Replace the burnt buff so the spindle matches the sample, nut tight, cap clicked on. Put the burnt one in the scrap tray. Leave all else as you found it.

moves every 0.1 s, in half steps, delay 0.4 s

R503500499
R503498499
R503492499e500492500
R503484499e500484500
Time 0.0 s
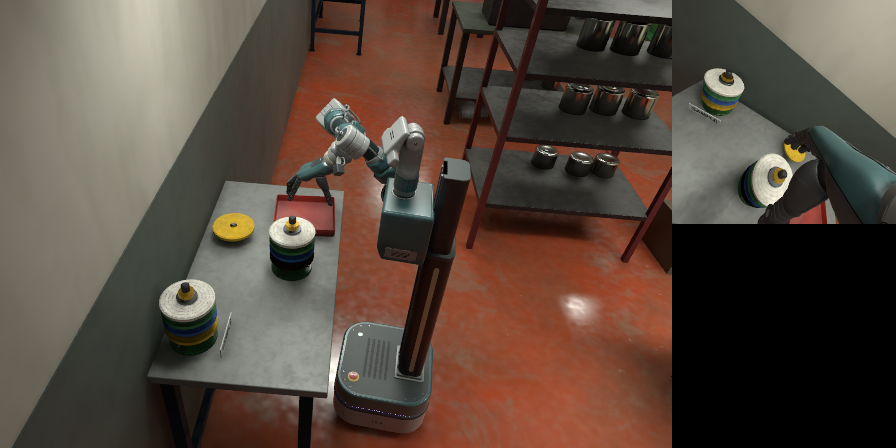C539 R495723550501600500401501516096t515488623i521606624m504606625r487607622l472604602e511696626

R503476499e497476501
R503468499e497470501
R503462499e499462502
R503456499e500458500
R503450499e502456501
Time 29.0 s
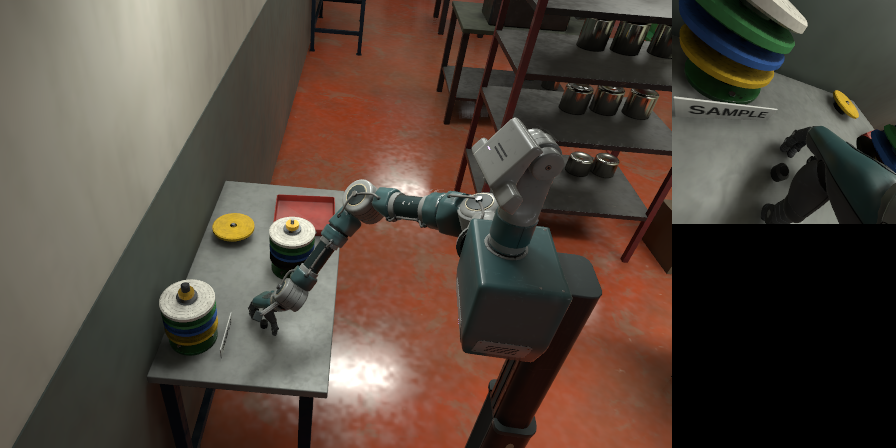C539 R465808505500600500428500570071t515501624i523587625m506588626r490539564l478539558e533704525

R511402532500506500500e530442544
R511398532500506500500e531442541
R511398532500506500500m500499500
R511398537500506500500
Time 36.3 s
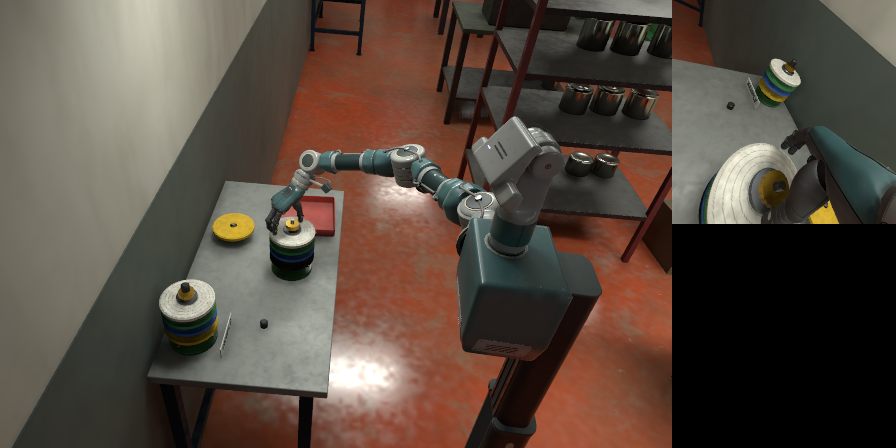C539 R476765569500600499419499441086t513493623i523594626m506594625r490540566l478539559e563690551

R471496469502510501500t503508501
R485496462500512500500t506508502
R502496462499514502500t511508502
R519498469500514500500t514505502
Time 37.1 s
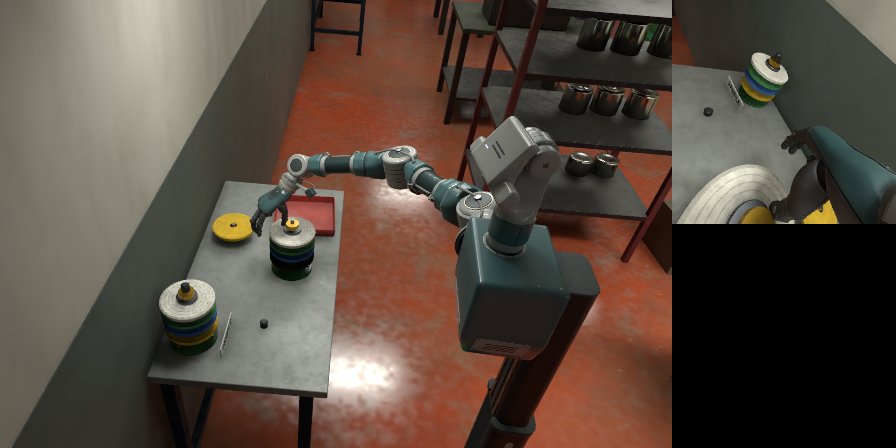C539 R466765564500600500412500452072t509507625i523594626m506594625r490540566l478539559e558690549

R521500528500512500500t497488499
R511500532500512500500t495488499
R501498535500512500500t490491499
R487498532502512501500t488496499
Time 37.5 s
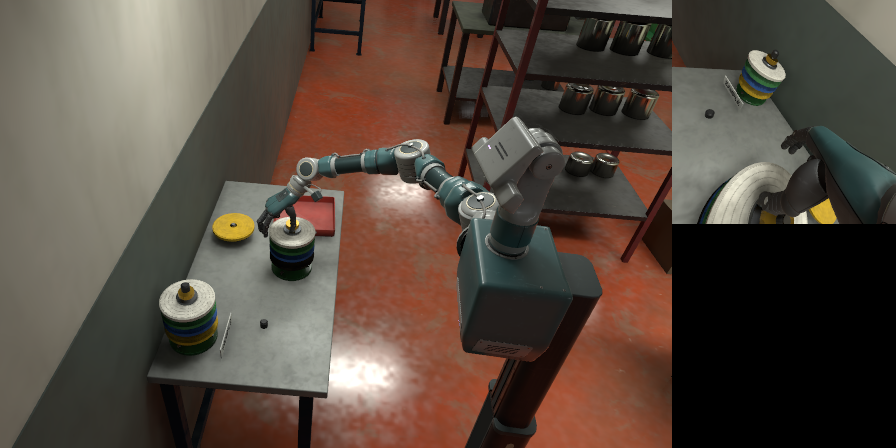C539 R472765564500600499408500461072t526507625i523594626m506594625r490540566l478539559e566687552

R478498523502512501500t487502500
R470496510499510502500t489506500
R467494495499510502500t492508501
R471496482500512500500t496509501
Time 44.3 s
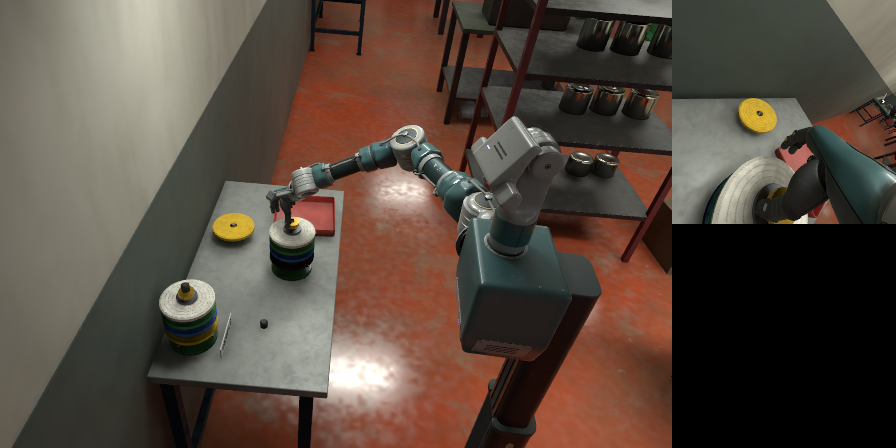C539 R473763577499600500445500584081t522498624i523594626m506594625r490540566l478539559e563677552

Rt496506501
R501498496t498504501i500499500m500497500
R506496491t500504501i500493499m500491500
R511496483i500490500m500488500e506494502
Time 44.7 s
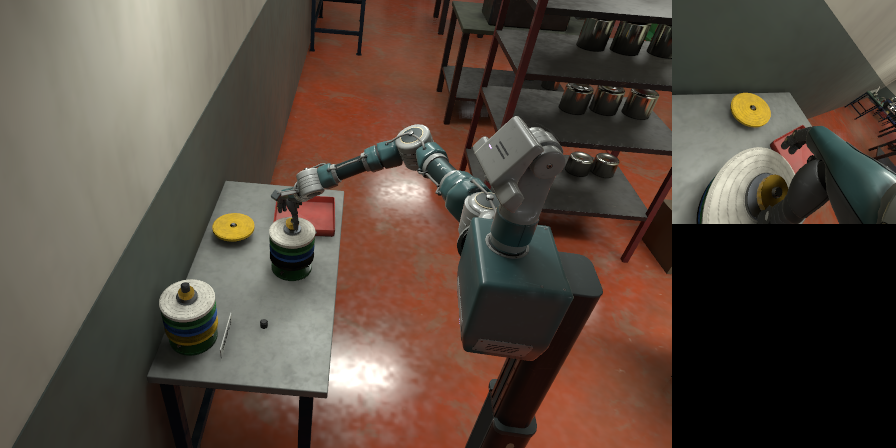C539 R477764578499600500449500586087t516493623i523594626m506594625r490540566l478539559e566677554

R513496477i500489500m500488501e506490502
R515496474i500488500m500488500e506494502
R515498474i500489500m500488500e506500502
R511498478i500488500m500488500e504502501
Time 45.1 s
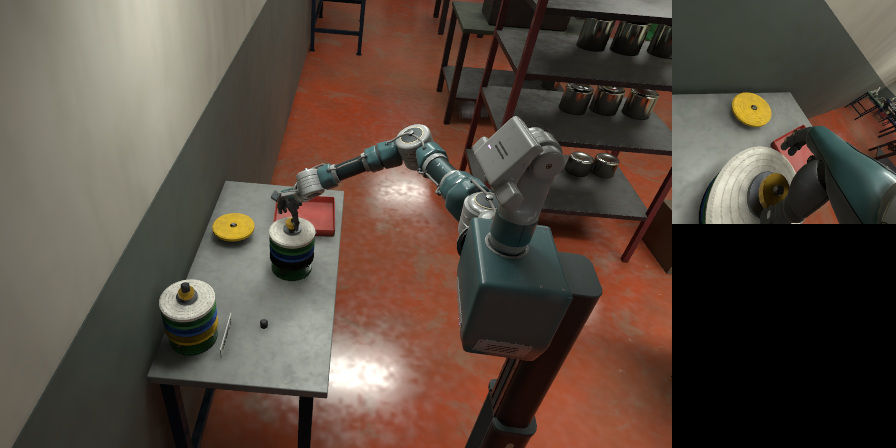C539 R477763577500600500449500586079t514495624i523590625m506589625r490540566l478539559e566677554

R507498488i500488500m500490500e502502501
Rt500508501i500499500m500499500
Rt501516501i500498499m500496498r500501498l501500498
Rt501523500i499495498m500493496r500500497
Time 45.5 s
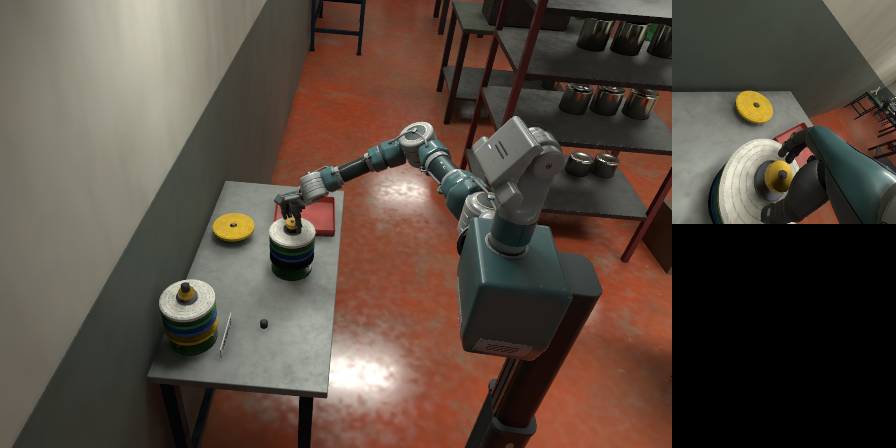C539 R480763573499600500449500586062t515497624i523576625m506574625r490540566l478539559e568675554

Rt501520499i499493498r500500497l501500497
Rt501519497i499487497m500486496r500500497
Rt501516496i499484497m500483496r500500497l501500498
Ri499484497m499482496r500500497l500500498
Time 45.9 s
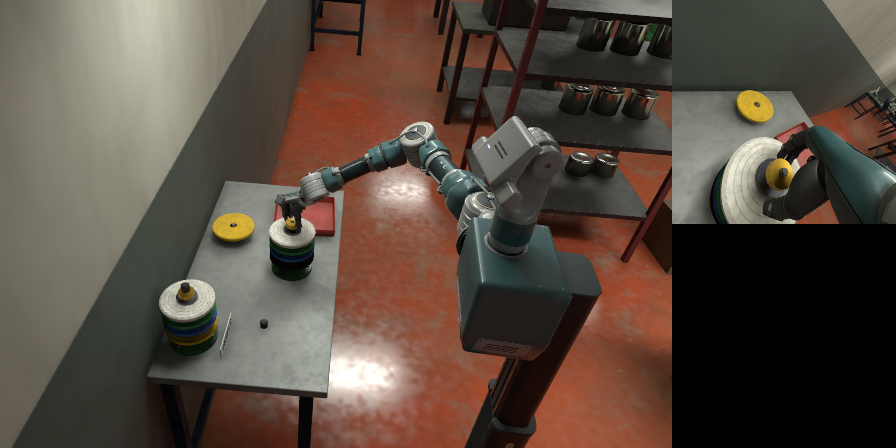C539 R481763572499600500449500586049t515507625i523571625m506572626r490540565l479539558e569675555

Rr500500497l500500498
Rm499484495l500500498
Ri498487497r500501497l500501498
Rt501517497l500501498
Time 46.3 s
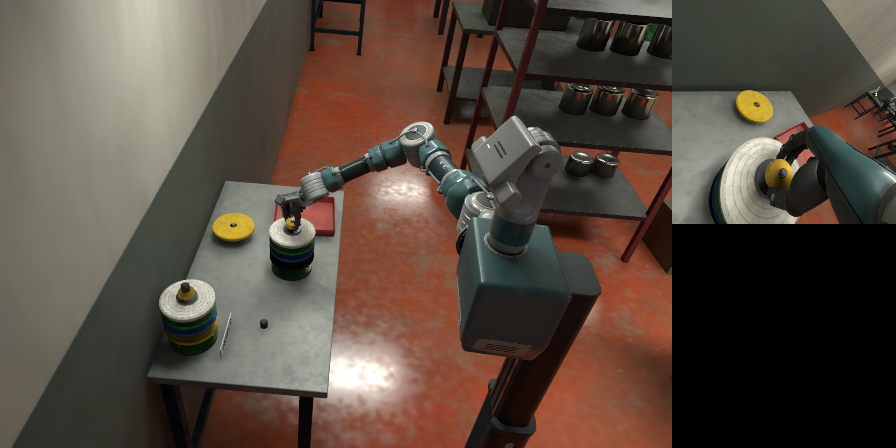C539 R480763573499600500449500586035t516519624i524568625m507569625r490540561l479539556e569675555

R504496489
R504484489t500515498m499485495r499501499l500501499
R504472491t500513498l500501499
R504462491i499487497
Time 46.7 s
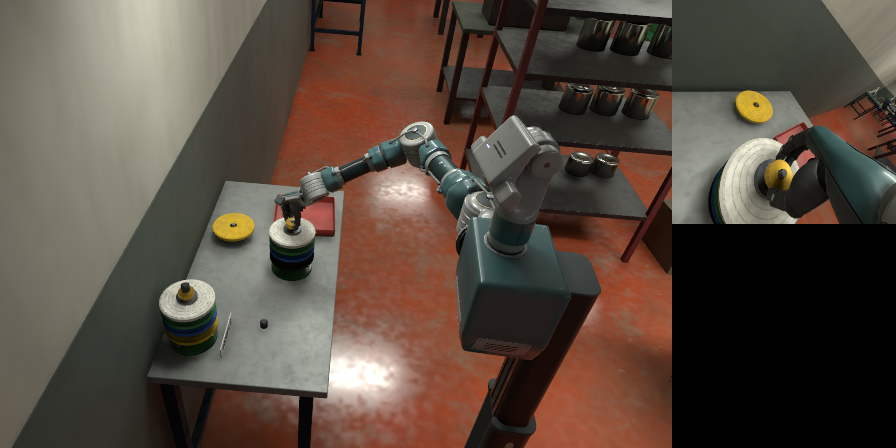C539 R480763573499600500449499586034t516518624i524568626m506568626r490540558l479540553e569675555

R504456489i499488497m500486495r500501499l500501499
R501450481t501513498
R495450470498496499500
R482470443498492499500i499493498m500490496r500501499
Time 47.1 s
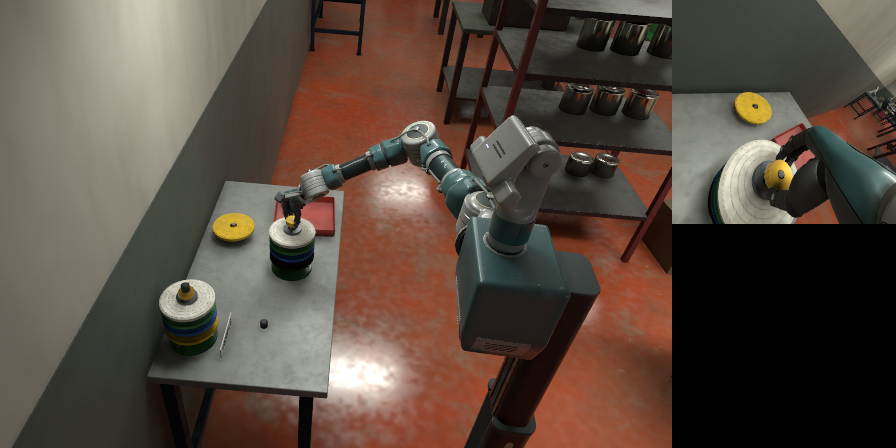C539 R480760573499600500449499586035t516518624i524568626m506568627r490541557l478541552e570675555

R472494413500486500500
R467504396500484500500e456498486
R468506392500484500500e448496484
R470508393500484500500e447496481
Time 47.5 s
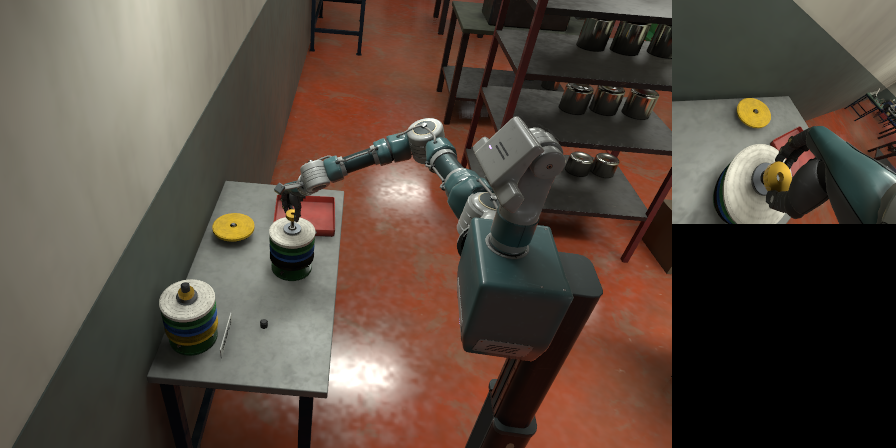C539 R480750568499600499447500585035t516515625i524564626m506565626r490542556l478542551e573673556

R470518397500484500500
R473538407500484500500
R476560419500488500500
R485582442500492500500
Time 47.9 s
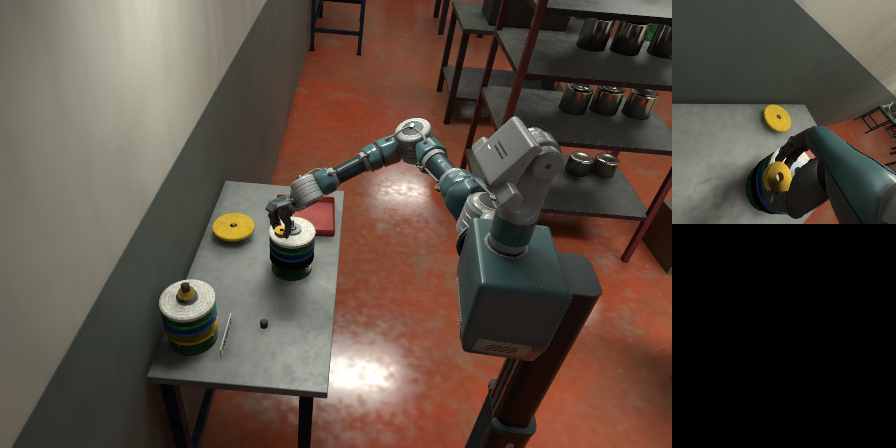C539 R473752546500600500438500578035t516515625i524564626m506565626r490543555l478542551e565672553

R491596464e456542471
R496604479e462544472
R497606486499498502500e463556468
R498606488e467562465
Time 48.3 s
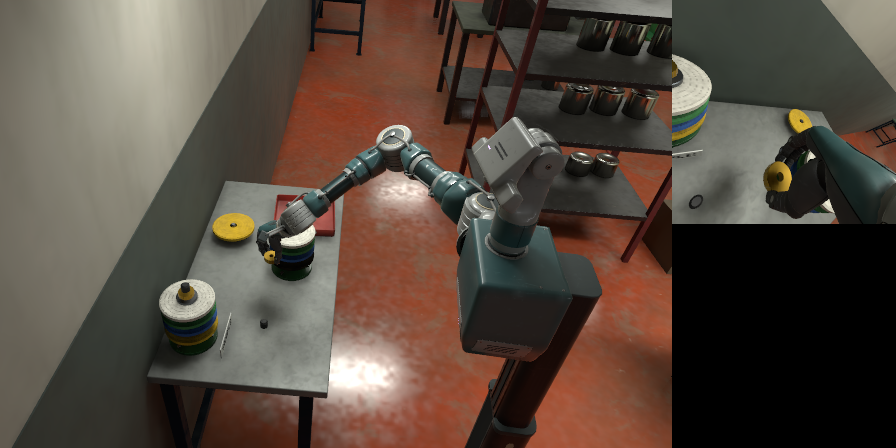C539 R467762527500600500430500572035t516515625i524564626m506565626r490543555l478542551e552675548

R500600489e473558465
R500584489502498501500
R501564492
R501544496
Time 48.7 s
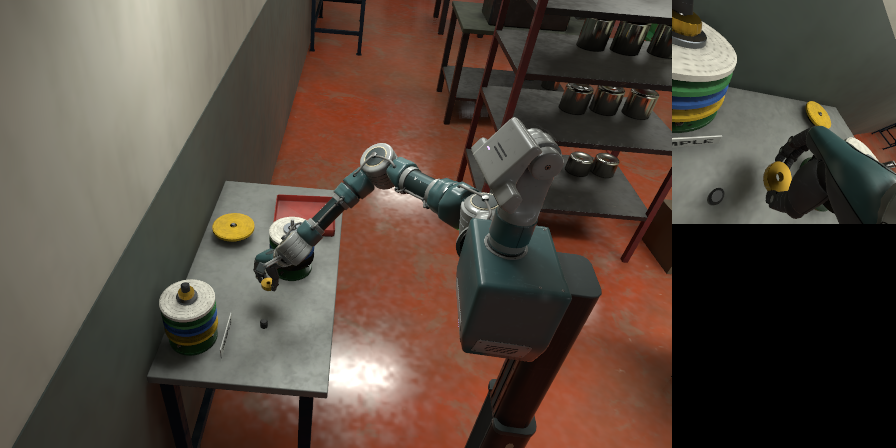C539 R466786523500600499429501570035t516515625i524564626m506565626r490543555l478542551e543685541

R503534499
R501526498
R501522496
R501512498
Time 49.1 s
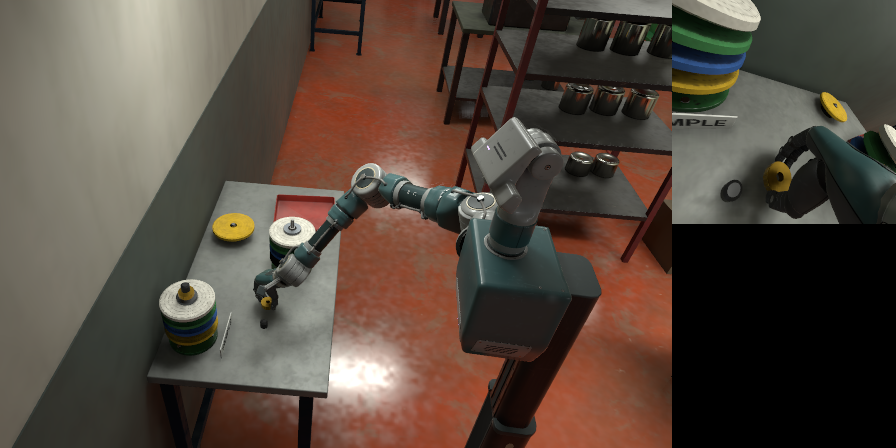C539 R465803521500600500428500569035t516515625i524564626m506565626r490543555l478542551e539697534

hold
hold
Rt501511499i499495499m500493497
Rt500503500i500499500m500498500
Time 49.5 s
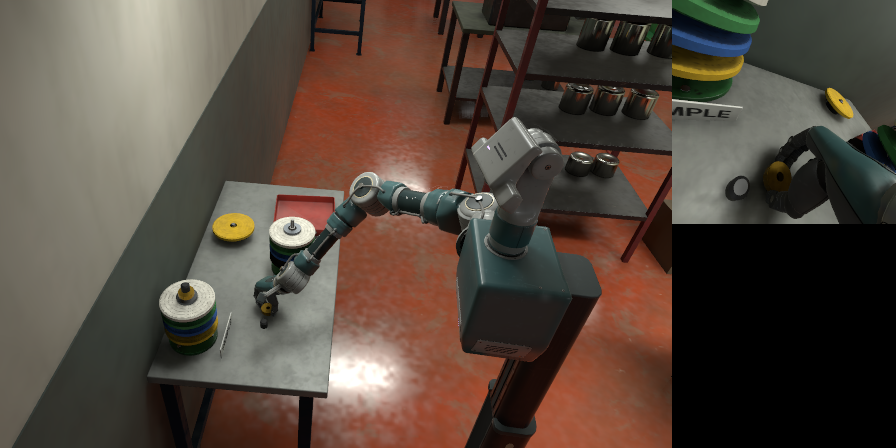C539 R465809521500600500428500570035t516515625i524564626m506564626r490543555l478542551e538702531

Rt500499500i500501500m500501500
R503502497t500499500i500502500m500502500
Rt500499500i500502500m500502500
Rt500498500i500503500m500503500
Rt500495500i500508500m500508500r500499502l500499501
Rt500493500i500515500m500515500r500499504l500499503
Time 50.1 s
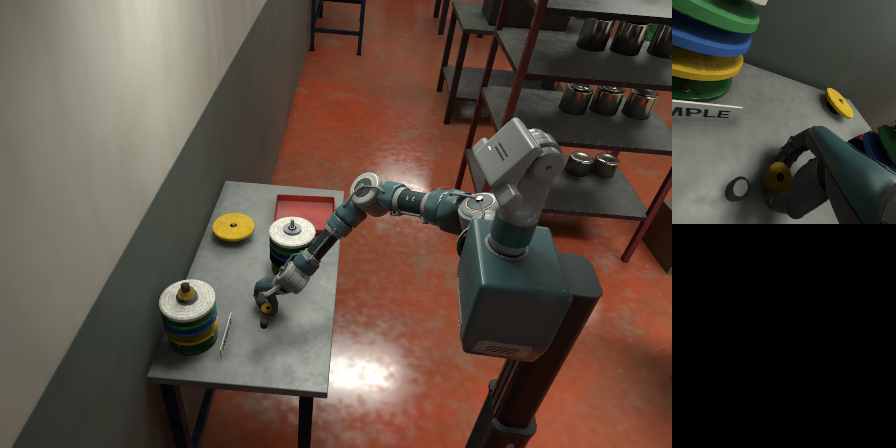C539 R465809521500600500428500570037t516513625i524565626m506565626r490543555l478542551e538702531

Rt499496500r500498507l501497504
Rt499500499m500508499l501499504
R501496498t499504499
R501486498t500505500r500500502l500500502
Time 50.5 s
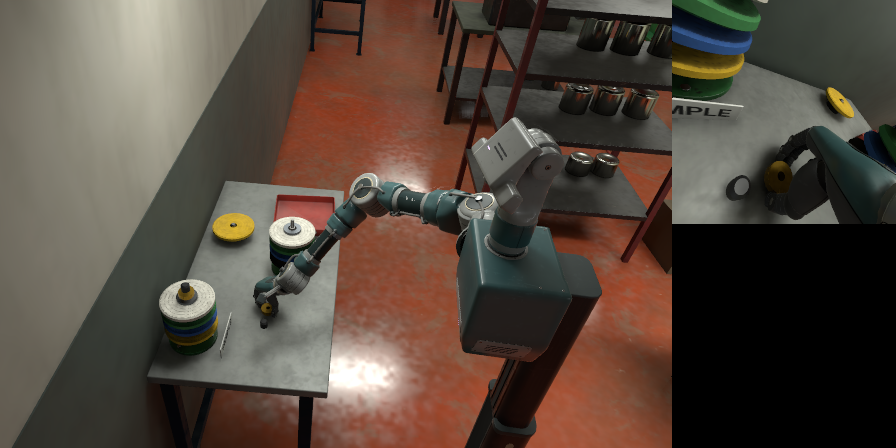C539 R465809521500600500428500570043t516511625i524569626m507569626r490543556l478542551e538702531

R503474499r500500502l500500502e501482509
R503466499r500500502e500474511
R503464497r500500502l500500502
R503468497r500500502
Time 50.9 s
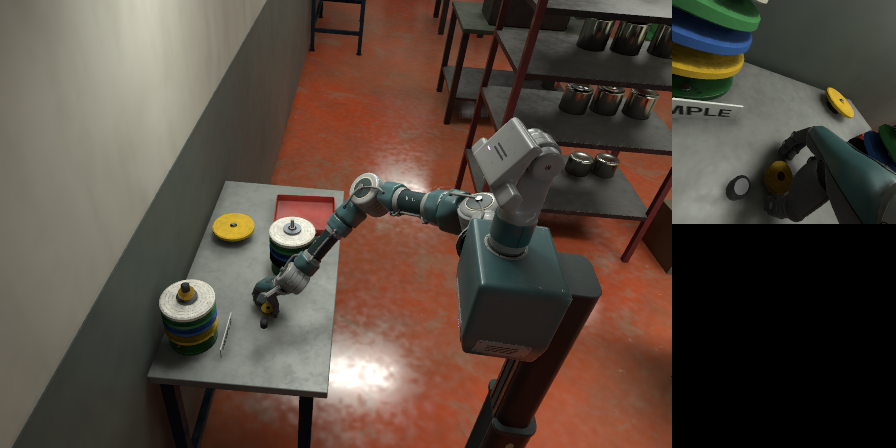C539 R465809521500600500428500570058t515508624i524581626m507582625r490541562l479540555e538702531

R501474498
Rl501500501
hold
R503498497
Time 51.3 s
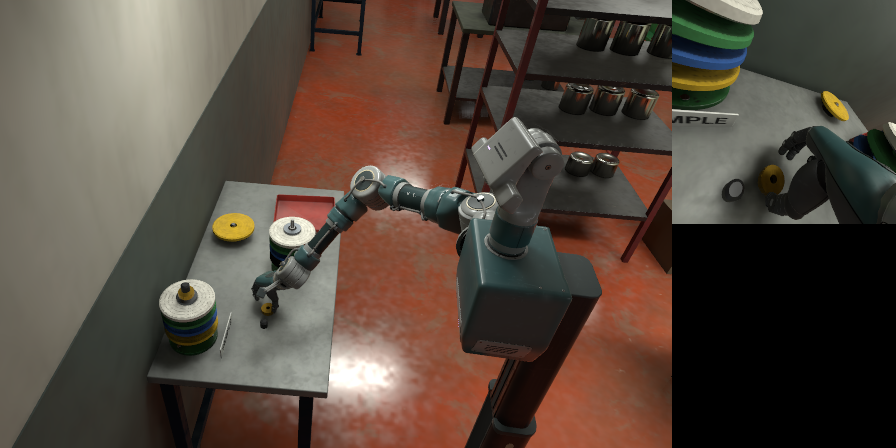C539 R465803521500600500428500570055t515512625i524582626m507582625r490541565l478540557e538697533

Rl500499501
hold
hold
Re510520502
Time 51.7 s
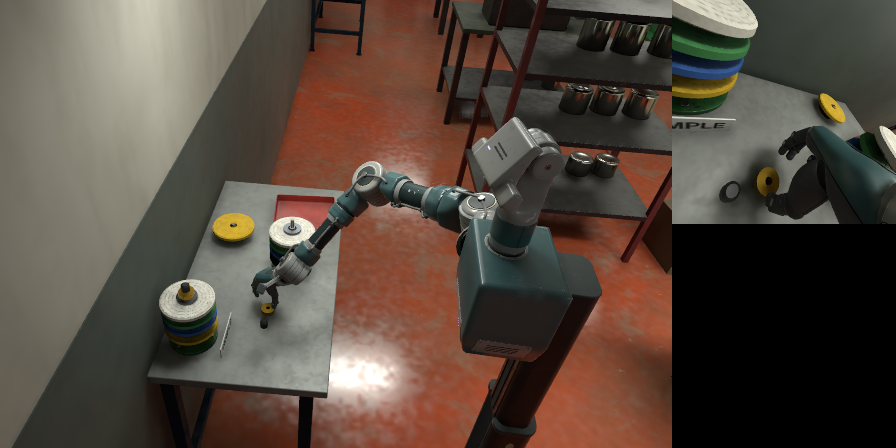C539 R465800521500600500428500570055t515512625i524582626m507582625r490541566l479540559e539696535

R501498498e525534508
Re531542508
Re530542506
Re529540503
Re528540500
